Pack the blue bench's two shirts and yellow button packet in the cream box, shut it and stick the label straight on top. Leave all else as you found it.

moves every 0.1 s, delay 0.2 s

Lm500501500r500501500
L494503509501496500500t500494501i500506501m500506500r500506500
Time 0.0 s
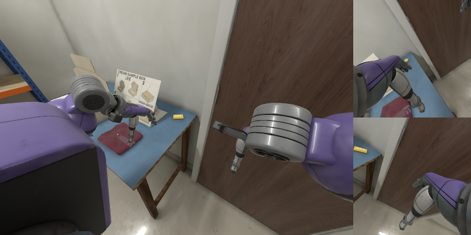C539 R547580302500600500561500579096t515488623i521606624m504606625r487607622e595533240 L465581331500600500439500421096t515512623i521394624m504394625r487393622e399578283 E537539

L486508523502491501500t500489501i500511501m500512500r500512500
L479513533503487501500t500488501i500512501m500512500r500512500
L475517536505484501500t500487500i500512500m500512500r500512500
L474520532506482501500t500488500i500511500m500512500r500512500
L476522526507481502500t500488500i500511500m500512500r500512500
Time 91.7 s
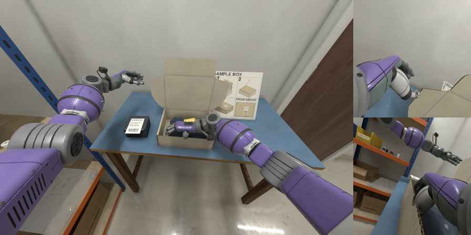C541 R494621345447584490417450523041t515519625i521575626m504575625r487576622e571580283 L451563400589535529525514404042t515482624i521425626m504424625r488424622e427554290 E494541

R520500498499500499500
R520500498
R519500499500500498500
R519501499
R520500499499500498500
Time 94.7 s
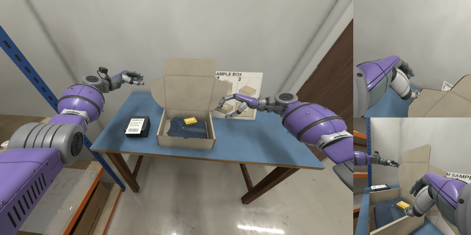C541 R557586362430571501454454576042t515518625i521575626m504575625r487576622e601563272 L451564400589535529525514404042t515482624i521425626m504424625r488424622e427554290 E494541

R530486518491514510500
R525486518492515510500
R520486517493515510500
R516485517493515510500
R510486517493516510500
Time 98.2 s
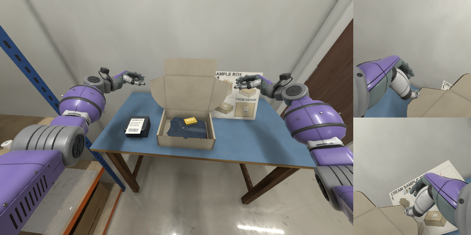C541 R574564387419535546544485588042t515518625i521575626m504575625r487576622e594572271 L454565400589535528525514404042t515482624i521425626m504424625r488424622e428556290 E494541

R478509503 L523509498
R480509503 L520508499
R488506502 L513505499
hold
hold
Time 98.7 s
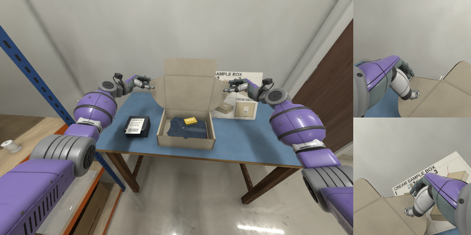C541 R563569389419535547544485588042t515518625i521575626m504575625r487576622e590576272 L465569399589535529525514404042t515482624i521425626m504424625r488424622e432563288 E494541

hold
Rt500505500i500494500m500495500r500495500 Lt500496501i500505500m500505500r500505500
hold
Rt500505500i500494500m500495500r500494500 Lt500496500i500506500m500505500r500505500
Rt500505500i500494500m500495500r500494500 Lt500495500i500506500m500505500r500505500
Rt499505500i500494500m500495500r500494500 Lt500495500i500506500m500505500r500505500
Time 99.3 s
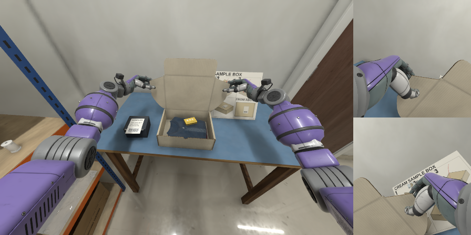C541 R563570389419535547544485588035t515522625i521571626m504571625r487572622e590576272 L465569399589535529525514404036t515479625i521428626m504428625r488428622e432564288 E494541

Rt499505500i500494500m500495500r500494500 Lt500496500i500506500m500505500r500505500
Rt500505500i500494500m500495500r500494500 Lt500495500i500506500m500505500r500505500
Rt500505500i500494500m500495500r500494500 Lt500495500i500506500m500505500r500505500
Rt500505500i500494500m500495500r500494500 Lt500495500i500506500m500505500r500505500
Rt500505500i500493500m500495500r500494500 Lt500495500i500506500m499505500r500505500
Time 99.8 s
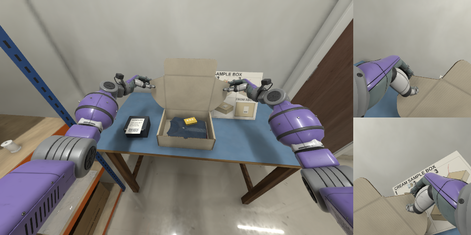C541 R563569389419535547544485588017t515530625i521561626m504563625r487562622e590576272 L465569399589535529525514404019t515471625i521438626m504436626r488436622e432564288 E494541

Rt500505500i500493500m500495500r500494500 Lt500495500i500506500m499505500r500505500
Rt500506500i500494499m500495500r500494500 Lt500495500i500506500m500506500r500505500
Rt500506500m500495500 Lt500495500i500505500m500506500r500505500
R499500500t500501499m500495500 Lt500495499i500503499m500506499r500505500
Rt500507498i499496499m500500499r500497499 Lt500495498i500506498m500501499r500508500
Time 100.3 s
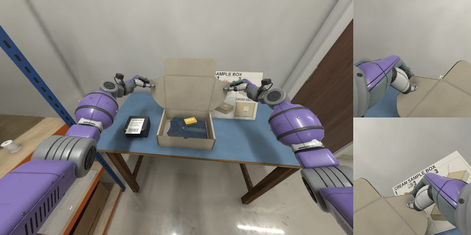C541 R563569389418535547544485588003t515535625i521552626m504555626r487553622e590576272 L465569399589535529525514404004t515464625i521446626m504445626r488444622e432564288 E494541

Rt501513495i499492497m500499498r501496498 Lt501488496i499508497m500501499
Rt502519493i499489496m500498498r501496498 Lt502480492i499510496m501501498
Rt502519493i499489496 Lt502479492i499507496r500503499
R500500500 Lt502480493m500502499
Ri499488495
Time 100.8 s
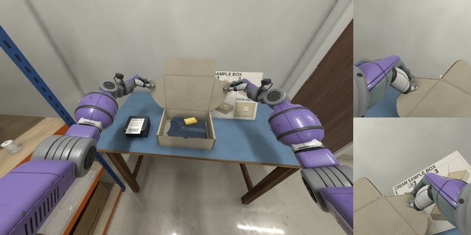C541 R563569389418535546544486589000t515537624i521551626m504552624r487551622e590576272 L465569399589535528525514404001t515465625i521450625m504449624r488452622e432563288 E494541

Rr500498499
hold
hold
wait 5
R500500497500503499500 L499501499500497500500
R499500492499506499500 L499501493499494501500
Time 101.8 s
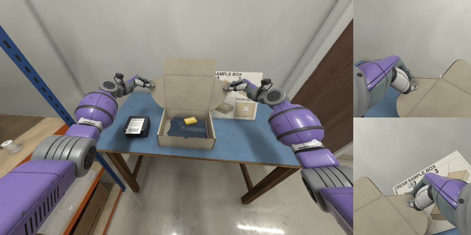C541 R563569389418535546544486589000t515537624i522551626m504552624r487551621e590576272 L465569399589535528525514404000t515465625i520450625m504450623r487452622e432563288 E494541

R497501487498508499500 L500501487499492501500e483527481
R496500485498509500500 L501501484499490501500
R494501484498510500500 L503502483498489500500t501480493i500505498r501503498
R492501484498511501500 L505502482498489499500
R490502483497513501500i497490496m500497498r501495498 L507502481498488499500r501505497
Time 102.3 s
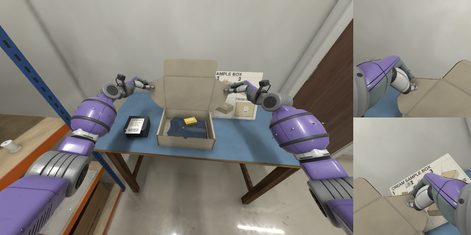C541 R562569382426537557556487582000t515538624i522550625m504553624r487553622e591581265 L465569393584537540538512408000t515465625i520451625m504450624r487450623e425575279 E494541

R487503482497514502500 L509502480497486499500
R485504482497514503500 L511503480497485498500e520526483
R483505483497515504500 L513504480497485497500e522523484
R481506484498516505500 L515505480497485495500e523521485
R479508484498516506500 L516506480497484494500e525519485
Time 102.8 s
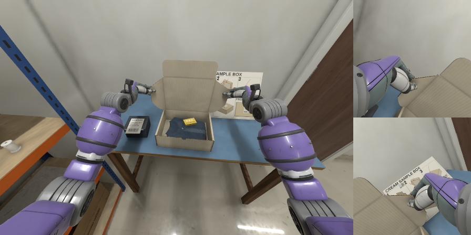C541 R557570374441537572576493565000t514538624i520551626m504553624r487553622e578595259 L468570383573538558560507420000t515463624i521450625m504450624r487451622e431588270 E494541

R479509485499516508500 L517507481498483493500e527516486
R478509487500516509500e452515492 L519508483498483492500e528514486
R479510489501514509500e464511491 L518509484499486491500e525512487
R481511490502511508500e476508489 L517510485501489491500e518511486
R483512490503509507500e485506487 L515511486503491492500m500502498r502505498e511509486
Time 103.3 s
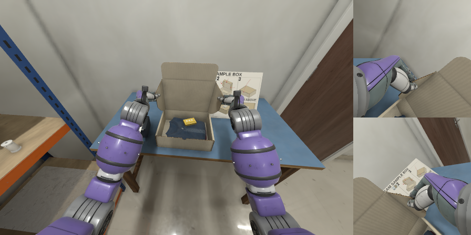C541 R550573367459531586591503542000t515538624i520551626m504552624r487552622e559603256 L474573375558531575580496440000t515463624i521450625m504449624r487451622e442595264 E494541

R484513491504508507500e490505487 L514512487503493492500e507508487
R486514492505505506500e496505486 L512513488504495493500e502508487
R489516492506502504500e504505484 L510515488505498495500e494508487
R492517491506501502500e510504483 L507516488505500497500e488507487
R493518491505501501500e513502484 L506517489505501498500e486505487
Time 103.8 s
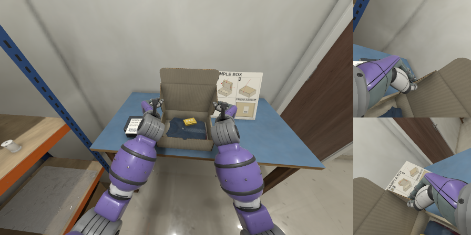C541 R544577360471516594596510528000t514537624i520551626m504553624r487553622e552607247 L478577367548517586588490453001t515464624i521448626m504447624r488449623e446601255 E494541

R494517493504501500500e509501487 L505516491505501498500e489504488
R495518494504502499500e504502488 L504516492505501499500t502482494m501505498r501507496e493505487
R496518495503504498500e500502490 L503516493504502501500
R496517495503504498500e499502492 L503516494504502501500
R496515496503504498500e499501495 L502514495503501501500
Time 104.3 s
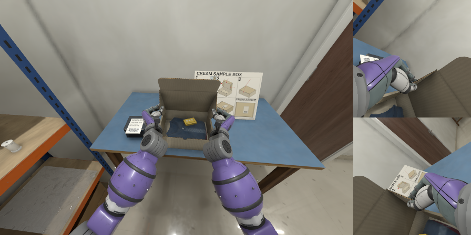C541 R543583355478505597597505522000t514538624i520551626m504553624r487552622e555608240 L478583362546506589589494454001t514464624i521449626m504448624r487450622e442604248 E494541

R497515496502505498500e498501497 L502514496502501501500
R498514497502506498500e496501498 L502512497502500501500t504482494
R498514498501506498500 L502512497502500500500
R497512498501505498500 L502511497502500500500
R497512498501505498500e496500501 L502510497502499501500
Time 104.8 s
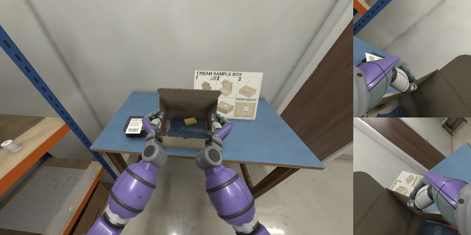C541 R543588352489499599599500511000t515538624i520551626m504552624r487551622e553609237 L477588359544500590590499456000t513464624i521449626m504448624r487450622e443606243 E494541

R498510499501504498500e500499503 L502508498
Rt502516494 L503505500
L503503501499501500500t505482494r501505497
hold
hold
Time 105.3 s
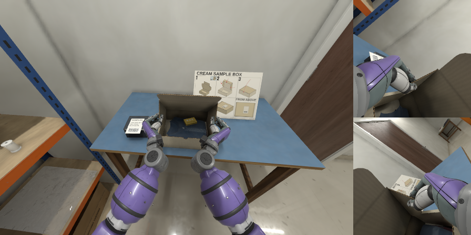C541 R543590351494496600600498506000t515538624i520551626m504552624r487551622e552609238 L477591358543497590590501457000t514463624i521449626m504449624r488451622e444606241 E494541

Rt502524490i500484493m501495498r501496498 Lt502491497i500504499m500502499r500502499
Rt503529487i499481491m501494497r501495498 Lt499500500i500499500m500501500r500500501
Ri500480491 Lt500501500m500499500r500499500
Rt504529486m500494497 Lt500501500i499499500m500498500r500498500
Ri498481491 Lt500501500i500496501m500497500r500497500
Lt500502500m500497500r500497500
Lt501508500i500486500m500491501r500489500
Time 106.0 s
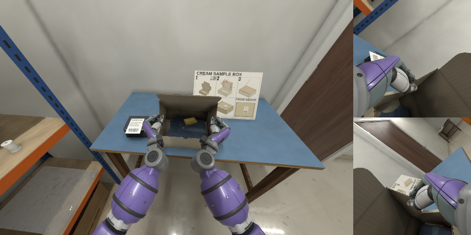C541 R543591351494496600600498506000t516538624i521551626m504551623r488550622e552609238 L477591358543498590590501457004t513466625i521448626m504447624r487449622e444606241 E494541

Lt501512500i500478499m500487501r500486500
Lt501516500i500475496m500486501r500483500
Lt501517500i500478497m500484501r500483500
Lt501516500i500486500m500481501r500481500
Lt500509499i500494501m500486500r500486500
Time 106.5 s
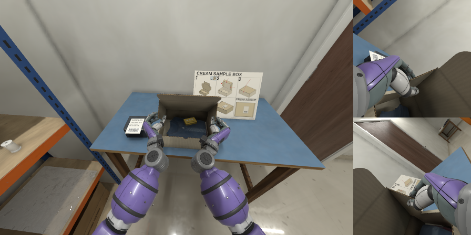C541 R543591351494496600600498506000t516539624i521551626m504551624r487550622e552609238 L478591358544498590590501456033t514478625i521427625m504433625r487434622e444606241 E494541

Lt500503499i500499501
hold
hold
Rt502529486
hold
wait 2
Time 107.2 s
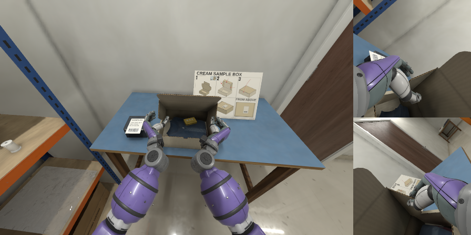C541 R543591351494496600600498505000t515539624i521551626m504551624r487550622e552609238 L478591358544498590590501456062t515492624i521414625m504415625r487414622e444606241 E494541

hold
L498500492
L496500476
L499496465500500502500
L508488462500501506500
L519479464499502511500e497503481
L529470470498502516500e500501495
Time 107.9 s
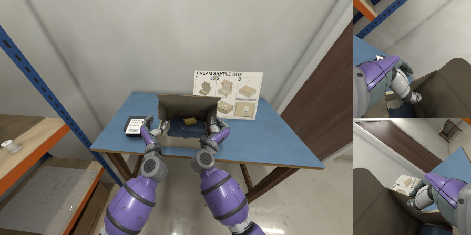C541 R543591351494497600600498506000t515539624i521551626m504551624r487550622e552609238 L478589345544500590590504456062t515492624i521414625m504415625r487414622e442609231 E494541

L534465475498503518500e498498512
L536462478499504519500e501497518
L537463479499506519500e508497518
L538462480499507518500e515497520
L537462483499508517500e518495524
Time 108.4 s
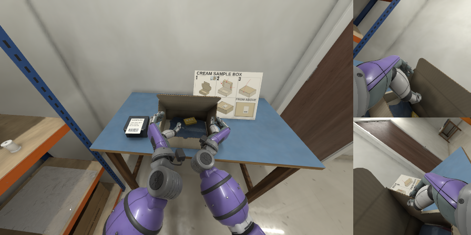C541 R543591351494497600600498506000t515539624i521551626m504551624r487550622e552609238 L493573332546515587583528451062t515492624i521414625m504415625r487414622e442608232 E494541

L536462486498509517500e521492529
L535463489497511517500e522489533
L533466493497511516500e517483542
Rt501529487 L531467496496512515500e509473554
L529468500495512515500e505463560
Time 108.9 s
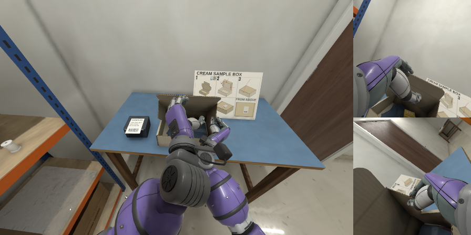C541 R543591351494497600600498506000t515539624i521551626m504551624r487550622e552609238 L512555323552534579562549438062t515492624i521414625m504415625r487414622e452605246 E494541

L525472503495512514500e502459556
L524474506494513514500e501454553
L521478508493512514500e499452546
L520479511493512515500e496448541
L517482514493512515500e492448534
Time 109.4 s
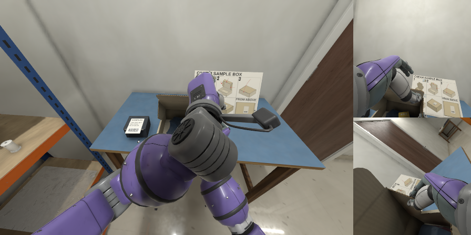C541 R543591351494497600600498506000t515538624i521551626m504551624r487551622e552609238 L527540323556554563532556423062t515492624i521414625m504415625r487414622e456586274 E494541

L514486516494511514500e489450527
L512490518494511513500e487451523
L511493521493511514500e486450519
L509497523494510514500e488454513
L506499525494510515500e492462508
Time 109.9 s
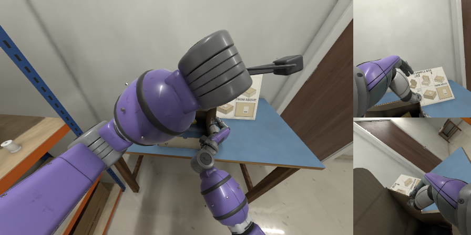C541 R543591351494497600600498506000t515538624i521550626m504551624r487551622e552609238 L536533331547577543497550413062t515492624i521414625m504415625r487414622e451554293 E494541

L503506526495510515500e498475505
L502510528496511515500
L499517530496511515500
L496522531497510515500
L494527531499509515500e498486501
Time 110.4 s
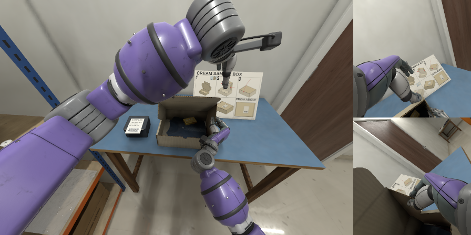C541 R543591351494497600600498506000t515538624i521550626m504551624r487551622e552609238 L538536342531590529470539413062t515492624i521414625m504415625r487414622e450541296 E494541

L493527528500508513500e497487501
L493520522500506509500
L496511511
hold
hold
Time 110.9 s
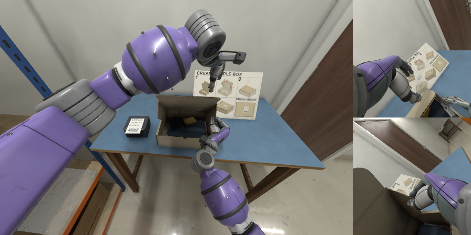C541 R543591351494497600600498506000t515538624i521550626m504551624r487551622e552609238 L534548355514596524451528418062t515492624i521414625m504415625r487414622e450535297 E494541

hold
L498507494
L496514488501498499500
L495519486504496497500
L496519487507494496500
L497522489508494496500
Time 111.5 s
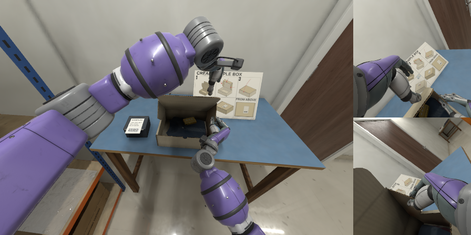C541 R543591351494497600600498506000t515538624i521550626m504551624r487551622e552609238 L533552352515595526453530417062t515491624i521414625m504415625r487414622e446540296 E494541

L497525492509494496500
L497530495509493496500t501505501
L498534498508491497500t501507501e498525493
L498535504508490498500t501508501
L498532510508491498500t501508500
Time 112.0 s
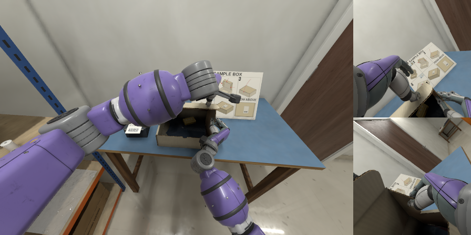C541 R543592351494498600600498506000t514538624i520550626m504551624r487551622e552609238 L531563348518589542466546418058t515488624i521414625m504415625r487414622e442553293 E494541

L499528514507492498500
Rt504529487i499482492 L499522515506492498500t500507500
L499508506503494499500
L499493495500496500500
L499485489498497501500t500499500
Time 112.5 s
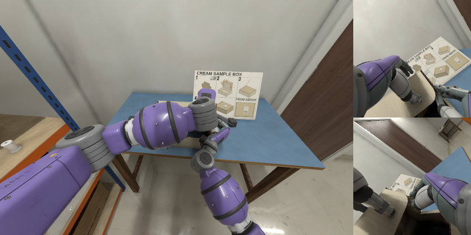C541 R542591351494497600600498506000t514538624i520550626m504551624r487551622e552609238 L531575354514583554480556420067t515497624i521414625m504415625r487414622e446561291 E494541

L499485488497498501500t500497500e502490504
L499491492t500495500
L499496498t500495500
L500500501t500495500
Lt500496500
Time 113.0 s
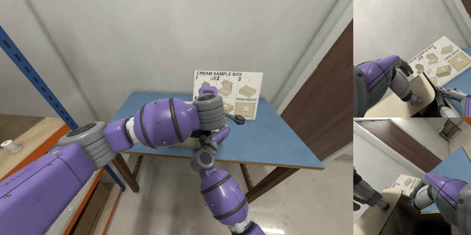C541 R542591351494497600600498506000t514538625i520550626m504551624r487551622e552609238 L530570349511585552483553417066t515495624i521414625m504415625r487414622e446558292 E494541

Rt502522491i500486494m501495498r501496498 Lt500496500
Rt501508497i500495498m500498499r500499499
Rt499500500i499501500m500501500r500501500
Rt498499500m499502500r500502500 Lt500497500
Rt499499500i499502500m500502500r500503500
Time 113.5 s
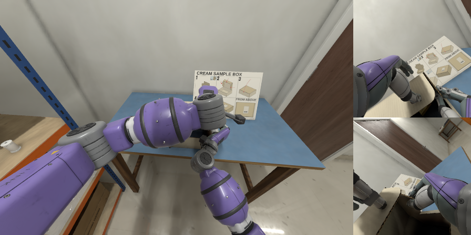C541 R543591351494498600600498506000t516537625i522551626m504551624r487550621e552609238 L530569349511585552482553417063t515492624i521414625m504415625r487414622e447558292 E494541

Rt500498500i499502500m500503500r500503500
Rt500495499i500507499m500506500r500507500
Rt500491500i499512500m500512501r500511500
Rt500488500i500513500m500513501r500514500 Lt500499500
Rt500493500i500511500m500510501r500511500
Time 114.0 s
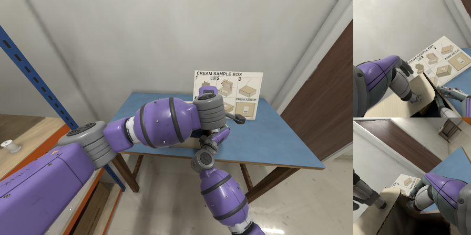C541 R542591351494498600600498506006t515534625i520554626m504556624r487555622e552609238 L530569349511585552482553417061t515491624i521414625m504415625r487414622e447558292 E494541

hold
Ri501503500
Rm500501500r500501500 Lt500500501
hold
hold
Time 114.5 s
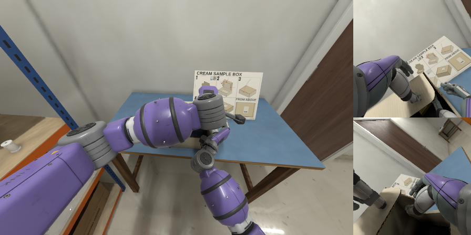C541 R542591351494498600600498506031t515524624i521570625m504570625r487570621e552609238 L530569349511585552482553417061t515491625i521414625m504415625r487414622e447558292 E494541

Lt500501500
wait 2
R500500498 Lt500501499
R500501486
R502503473e513501479 Lt500501499
R516503472e525498476 Lt500501500
R532502481500499500500e532495479
R540502496498495499500e540491485 Lt499502500
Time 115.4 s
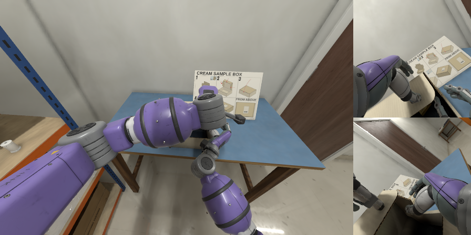C541 R543592344494498600600498506031t515524624i521570625m504570625r487570621e558609231 L530569349511585552483553417062t515491624i521414625m504415625r487414622e447558292 E494541

R539504508496491497500
R531504516494487496500e539486498
R523506520493485495500e531487501
R519506522493485495500e527487505
R518506522494485495500e527486508
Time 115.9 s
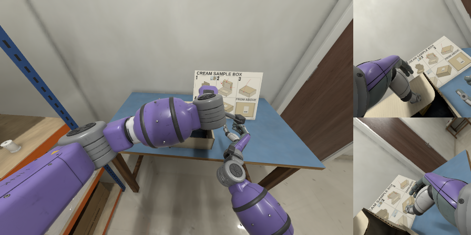C541 R560594344482503598598495518031t515524624i521570625m504570625r487570621e574604226 L530569349511585552482553417062t515492624i521414625m504415625r487414622e446558292 E494541

R516505520494486496500e524486509
R513504516495489497500e519488508 Lt500501501
R508502509497494498500e511493505
hold
hold
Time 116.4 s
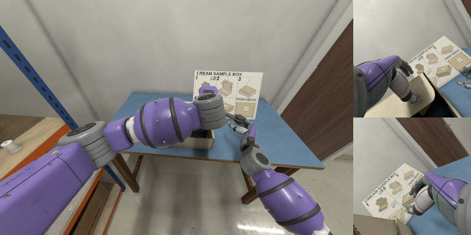C541 R568597355457516589589491544031t515524624i521570625m504570625r487570621e588597230 L530569349511585552482553417063t515492624i521414625m504415625r487414622e447558292 E494541

hold
Rt501500500i500501500
Rt515506500i500510501m500505502r500501500
Rt540524493i502535497m500523504r499513502 Lt500501499
Rt549544477i504560482m500557496r497539499
Rt535557462i505556474m500570479r496556488
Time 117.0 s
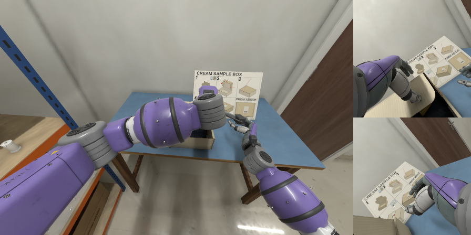C541 R569597355457517589589491545033t524527625i521577626m504574627r487571622e588597230 L530569349511585552482553417063t515492625i521414625m504415625r487414622e447558292 E494541

Rt502558456i504535476m501549479r497551480
Rt487539469i502514487
Rt490516488m501509492r499515488
Rt496503499i499493506m500502498
Rt502498502i498471515m500483509r501493504
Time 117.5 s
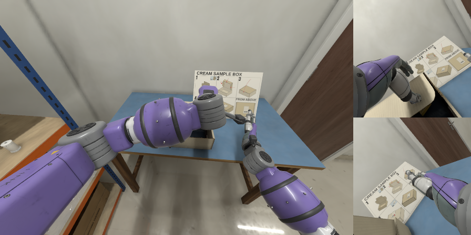C541 R569597355457517589589491545028t560601575i527641599m504647609r483638605e588597230 L530569349511585552482553417063t515492624i521414625m504415625r487414622e447558292 E494541

Rt502497503i497453510m500455514r502468514
Rt504495503i498455500m500445503r503449508
Rt503496503i499469492m500458494r503452497 Lt501500501
Rt503497502i499486494r502472493
Rm500493496r501490496
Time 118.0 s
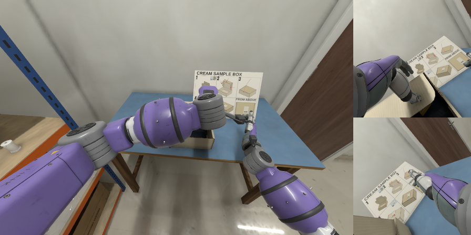C541 R569597355457517589589491545000t561599578i524594611m505605619r485608615e588597230 L530569349511585552482553417063t515492624i521414625m504415625r487414622e447558292 E494541

Rr500496498
R499501502500499499500r500498498
R496506512499495498500e497501508
R492512522498490497500e498499519
R489517531498486496500e503494529
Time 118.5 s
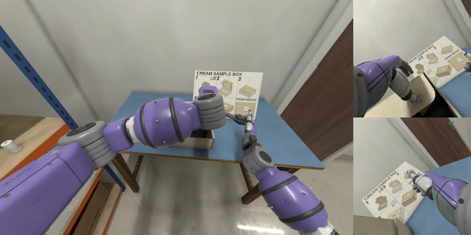C541 R568598356456518588588490546000t564596580i523580605m505584611r487578606e588597232 L530569349511585552482553417063t515492625i521414625m504415625r487414622e447558292 E494541

R487520534498484495500 Lt500500499
R487521536497483495500
R487521536497483495500
R488520537497484494500
R487520536497484494500
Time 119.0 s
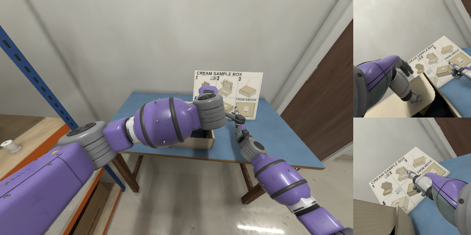C541 R561608372436525572572486568000t564596580i523580605m505584611r487578606e588592251 L530569349511585552482553417063t515492624i521414625m504415625r487414622e447558292 E494541

R482517533497486495500
R474514530497489496500 Lt501499500
R466508521498494497500
R465503510 L499502500500499500500t501499501
R471501500 L496510500500498500500
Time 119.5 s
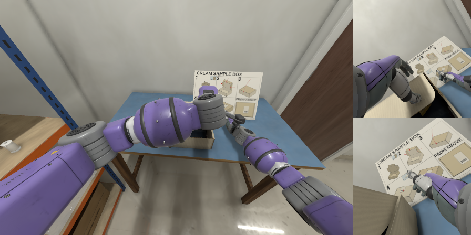C541 R550617389422533553551485584000t564596580i523580605m505584611r487578606e578586273 L530569349511585552482553417063t515493624i521414625m504415625r487414622e447558292 E494541

R479500494500500500500 L492519501500497500500
R490500495 L492525502501496500500
L494527502501496500500t499500500
L496527502500496500500e501511495
L498528501500496500500t498501500e502510495
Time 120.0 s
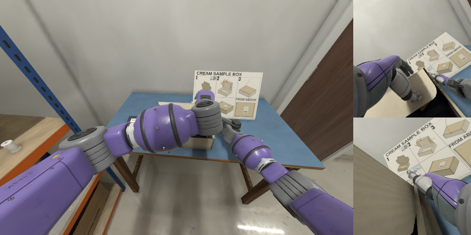C541 R539617389422534553551485585000t564596580i523580605m505584611r487579606e576588272 L528576349509585552486553416062t517491625i521414625m504415625r487414622e446562290 E494541

R499500500r500499500 L499528501500497501500t497501500
L499528500500497501500
L499527498
R500501500 L499527496501499500500
Rr500498499 L498527496t499497499
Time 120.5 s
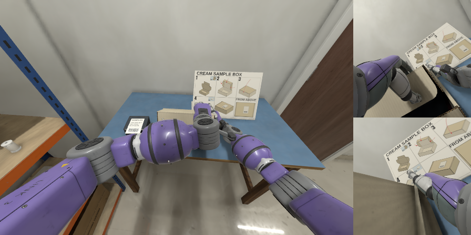C541 R539617389422534553551485585000t564596580i523580605m505584611r487580606e575588272 L526591349505585552491553415065t515494625i521414625m504415625r487414622e447570287 E494541

Rr500497499 L498524495t500499500i500501500r500501500e499509495
L499516497t501493500i500504500m500502500r500506500
Lt501491500i500505500m500503500
hold
Rr501497500 Lr500501500
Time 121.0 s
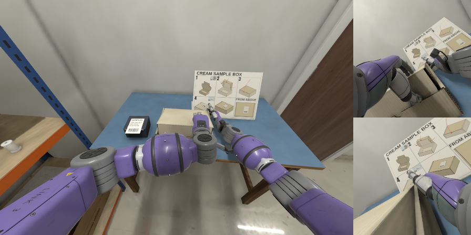C541 R539617389422534553550485585000t564596580i523580605m505584611r487579606e575588272 L526601347505584554492554416065t514495624i521415625m504414625r487417622e447573284 E494541

Lt501493500
L500500500498500500500t500497500i500501500m500501500
Rr500497499 L500498500496500500500t500501500i500499500m500499500r500501500
L500498499494500500500r500499500
Rr500497499 L500499497493500500500t500502500i500498500m500498500r500498500
